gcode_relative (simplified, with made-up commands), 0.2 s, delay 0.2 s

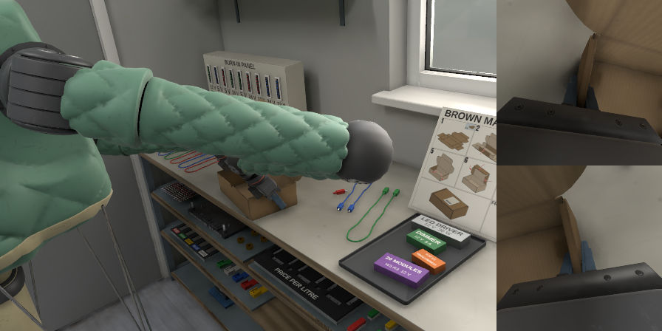R 646 -97 22, 47 -12 -88, -25 -97 0, 10. L 702 136 26, 49 -11 -86, -23 -97 0, 9. Base. Camera -112 -1029 699, 53 74 -41, 77 -62 -13

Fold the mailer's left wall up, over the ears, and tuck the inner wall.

T1 G91 G1 X0.0 Y0.0 Z0.0 A0.0 B0.0 C0.0 S8.6
T2 G91 G1 X0.1 Y0.1 Z-1.0 A0.1 B0.1 C0.1 S9.0
